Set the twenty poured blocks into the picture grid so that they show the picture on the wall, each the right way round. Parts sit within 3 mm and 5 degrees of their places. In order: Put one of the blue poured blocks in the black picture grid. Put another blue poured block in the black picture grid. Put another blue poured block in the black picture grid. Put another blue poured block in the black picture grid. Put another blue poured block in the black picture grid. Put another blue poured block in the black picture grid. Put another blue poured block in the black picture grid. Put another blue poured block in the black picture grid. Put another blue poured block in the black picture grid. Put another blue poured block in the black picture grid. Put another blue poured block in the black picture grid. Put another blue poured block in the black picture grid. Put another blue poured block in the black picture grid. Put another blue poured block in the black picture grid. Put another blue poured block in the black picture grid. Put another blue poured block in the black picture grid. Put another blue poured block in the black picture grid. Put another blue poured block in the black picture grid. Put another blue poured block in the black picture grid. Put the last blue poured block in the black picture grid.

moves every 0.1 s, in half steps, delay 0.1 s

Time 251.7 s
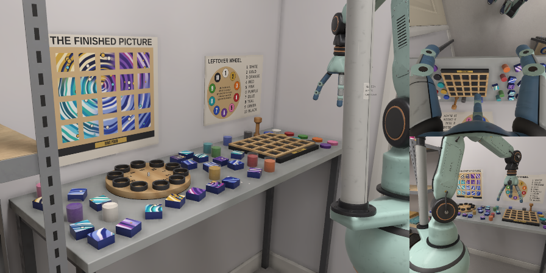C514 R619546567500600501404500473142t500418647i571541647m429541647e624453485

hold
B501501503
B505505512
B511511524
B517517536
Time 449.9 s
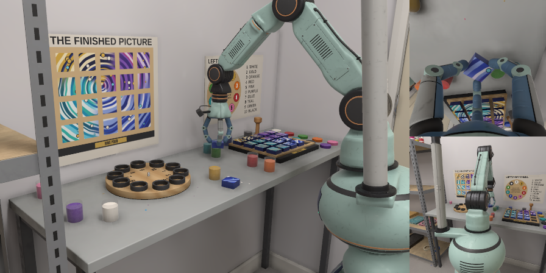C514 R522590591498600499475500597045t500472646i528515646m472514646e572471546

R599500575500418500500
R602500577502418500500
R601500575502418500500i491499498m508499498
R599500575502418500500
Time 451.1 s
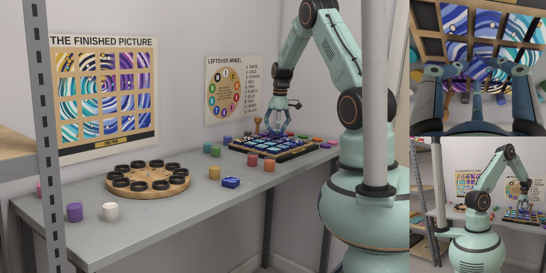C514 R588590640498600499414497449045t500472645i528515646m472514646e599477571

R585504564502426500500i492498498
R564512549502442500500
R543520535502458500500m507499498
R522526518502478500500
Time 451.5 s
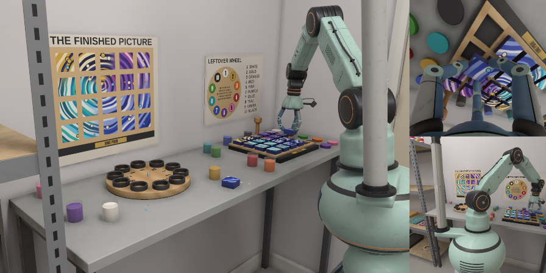C514 R603593651498600498444497417045t500472645i528515646m472514646e605483579

R507526507502492500500
R500516500
hold
hold
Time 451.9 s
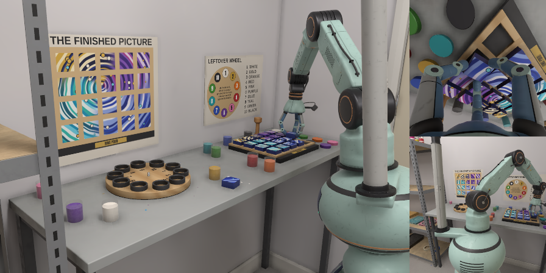C514 R604596652498600499447498415045t500472645i528515646m473514646e606485581

hold
R500484500m507500499
R499468496
R496470478
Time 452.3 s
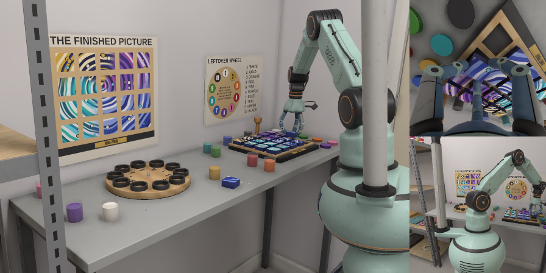C514 R604593651498600499447498415045t500472645i528514646m472515646e606483579

R488480457i492499498m508499498
R479488429502500500500m508498498
R474494405
R469498388
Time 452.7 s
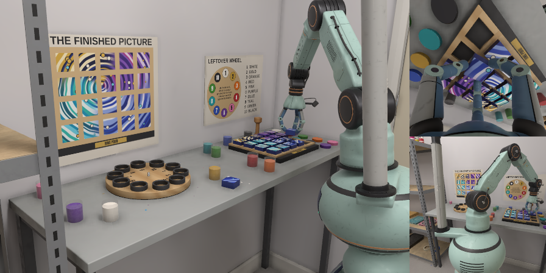C514 R600590637499600500447500415045t500472645i528515646m473515646e603473569

R467500380500500498500
R467500378502500498500
R467500376
R467504376500500500500
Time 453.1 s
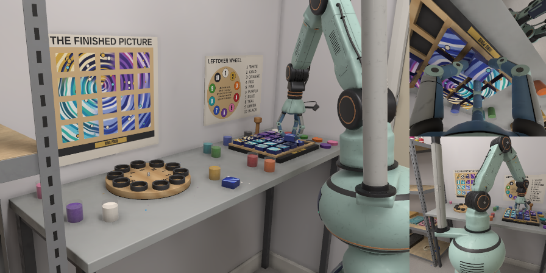C514 R592590611500600502447502415044t500472645i528515646m473515646e600463552

R467514380
R471534389500500498500
R475550407
R482546434
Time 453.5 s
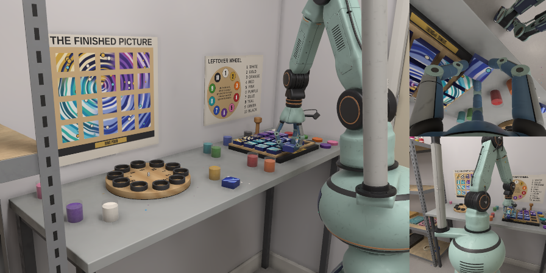C514 R586597587501600503447503415044t500472645i528515646m473515646e596459543

R491532461m507499498
R496516480
hold
hold
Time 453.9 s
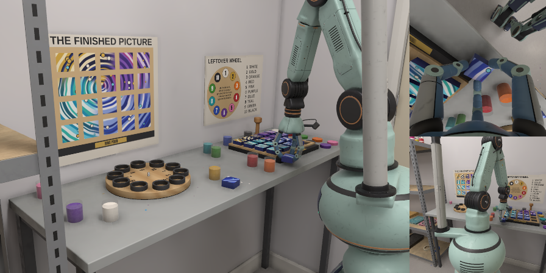C514 R584602582500600503447502415044t500472645i528515646m473514646e594460545

hold
R500506500
R500514500
R500516500
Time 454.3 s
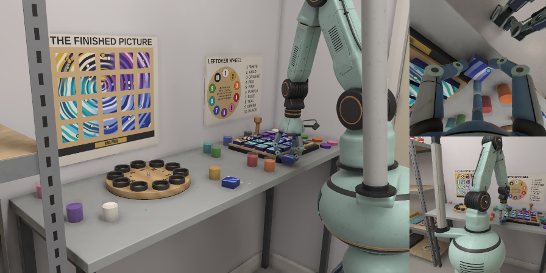C514 R584603581500600502447502415044t500472645i528515646m473514646e594461546

R500512502502500500500i494499499m505499499
R500506500i498500500m502500500
R500504500t500499500i501501500m499501500
Rt500496500i503502500m497502500
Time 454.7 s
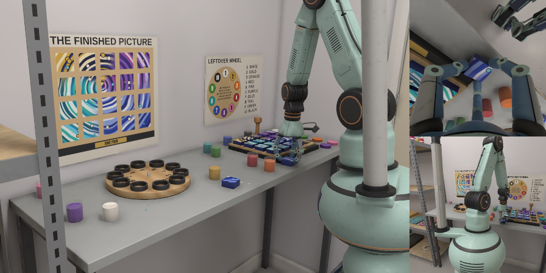C514 R584605582500600503447503415045t500472645i529515647m473515647e593462548

Rt500495500i504502500m496502500
hold
Rt500497501i501501500
R500496500t500497501m499501500
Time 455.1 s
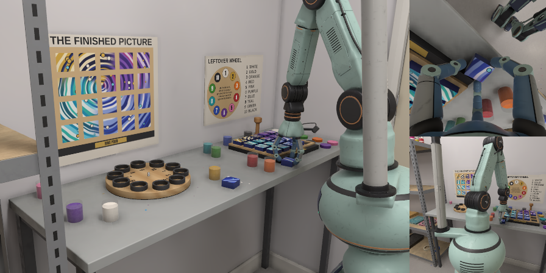C514 R584605582500600503447503415054t500467645i532517647m469517647e593462548

R500482500
R500468500t500495500i502502500m497502500
R498458498498496500500t500496500
R498456498498488500500m498502500
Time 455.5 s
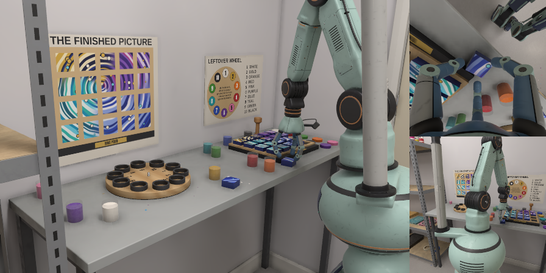C514 R584599582500600503448503415060t500462646i533519647m467518647e595459542

R496470499496478501500
R496490499496472501500
R496500501496474501500
R496500501498482500500
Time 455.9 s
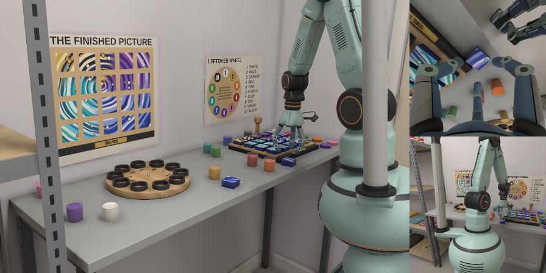C514 R583595581500600500464500407062t500461646i534519647m466519647e597457539

hold
R500500498500498500500
hold
hold
R500520500
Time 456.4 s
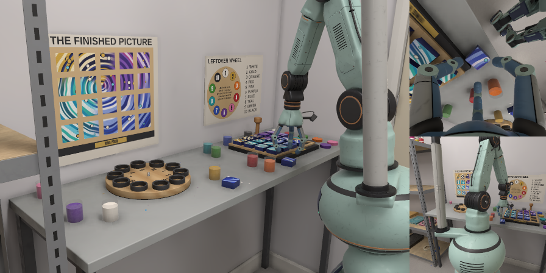C514 R583595581500600500468500405062t500461646i534519647m466519647e597457539

R500538500
R500546500
R502540500t500505500i495497500m505497500
R502528500t500511500i490494500m510494500
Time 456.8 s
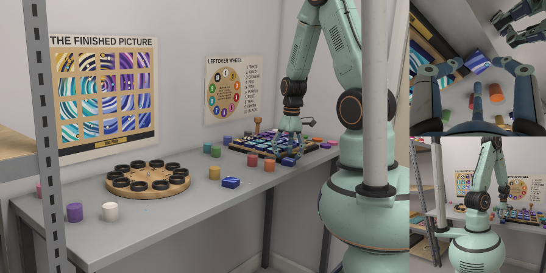C514 R583602581500600500468500405062t500461646i534519647m466519647e594460545

R500514500t500501500i498499500m502499500
Rt500504499i493496498m506496498
Rt500505498i492496497m507496497
hold
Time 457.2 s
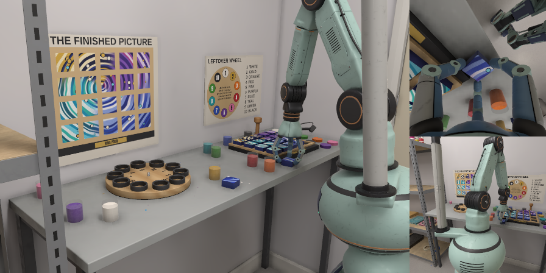C514 R583605581500600500467500405050t500467646i528516646m471516646e592463549

Rt500505499
R500496500
R500482500m507497498
R500464502
R505446513
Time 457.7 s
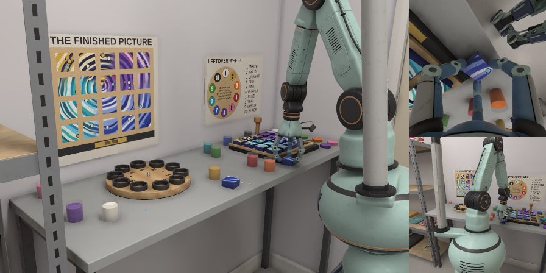C514 R583603581499600500467500405049t500468646i528516646m472516646e594460545

R507440529500502498500
R515458556500504498500
R522482583500506500500
R530498606498508500500
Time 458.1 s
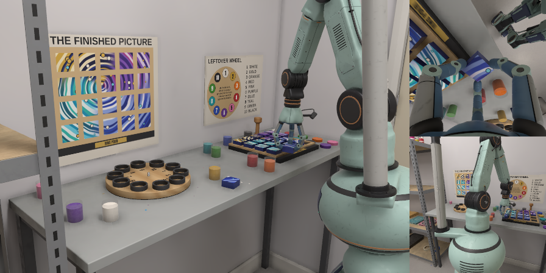C514 R586593590500600500466500406049t500468646i528516646m472516646e598459544

R534502620500510500500
R535502624500510500500
R535500624502510500500
R535500624502508500500
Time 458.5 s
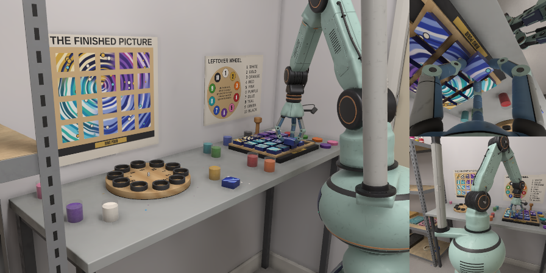C514 R593592616499600499459499409049t500468646i528516646m472516646e600467560

R535502622502508500500
R532502616502510500500
R530502604502510500500
R521504580502506500500
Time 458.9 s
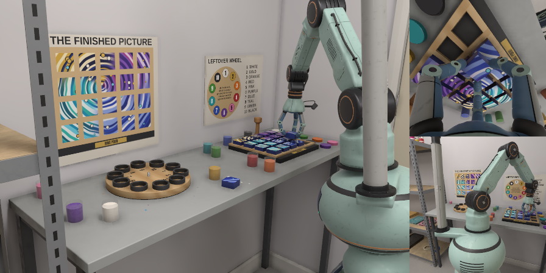C514 R601592641500600499453499412049t500468646i528516646m472516646e604478574

R515506556502504500500
R507514529
R502518510
R500512502
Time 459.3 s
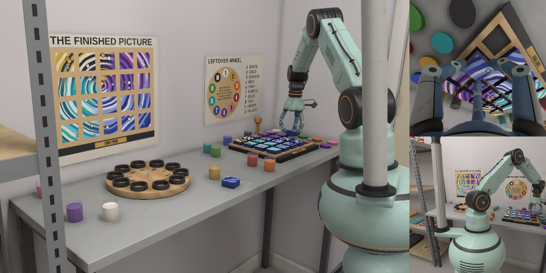C514 R604595652500600499451499413049t500468646i528516646m472516646e605484580

hold
hold
hold
R498508498t500508498i488495497m511494497
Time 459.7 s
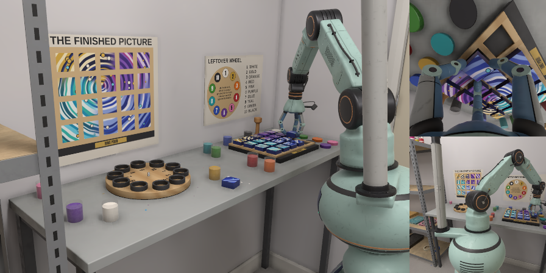C514 R604596652500600500451500413049t500468646i528516646m472516646e605484580

R498516498t500512496i483492494m517491494
R500518498t500512496
R500514500
R500512500m517491494
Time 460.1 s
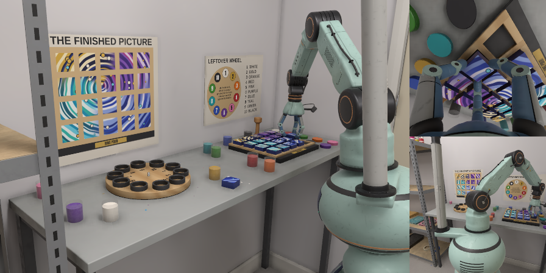C514 R604599651500600500451500413047t500469646i527516646m472516646e605486581

R500512500t500509498i487494496m513493496
R500510500t500503499i496498499m505498499
R500506500t500499500i501501500m499501500
Rt500497500i503502500m497502500
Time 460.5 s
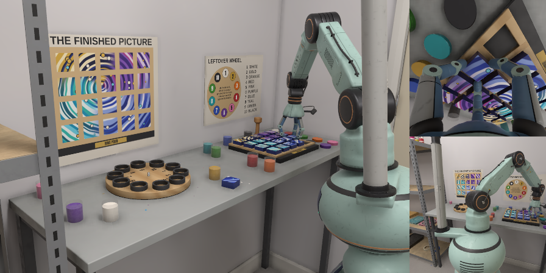C514 R604601652500600500451500413049t500468646i528516646m471516646e605487582

Ri502501500
Rm498501500
hold
R498498500
R498484500m497502501
R498468498500502500500t500497500i503502500m495503501
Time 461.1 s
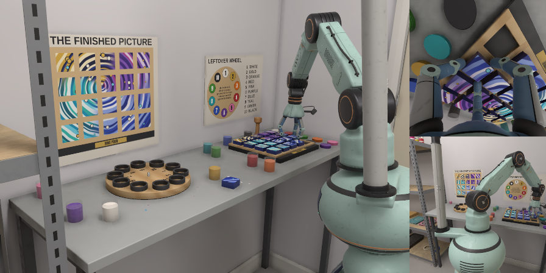C514 R603600651500600500451500413053t500466646i530517646m470517646e605486581

R494462489500508500500t500496500
R487464474500516500500i503502500m498501500
R471478453500528498500
R456492429500540498500
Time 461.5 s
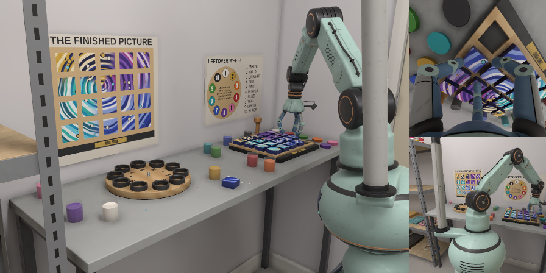C514 R602594649499600500445500416060t500462646i533519647m466519647e604481577

R445498411500550500500
R441500399500554500500
R437500394498556500500
R437500394498556500500
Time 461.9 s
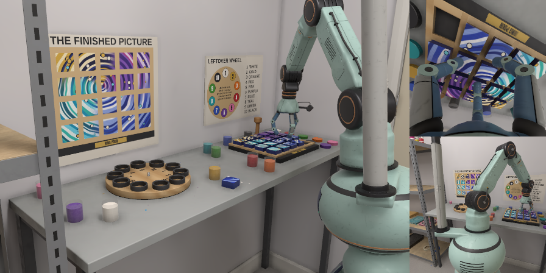C514 R589593628500600501417501445061t500462646i533519647m466519647e597470562

R436500394498556500500
R436498394498556500500
R437498394498556500500
R437500394498556500500
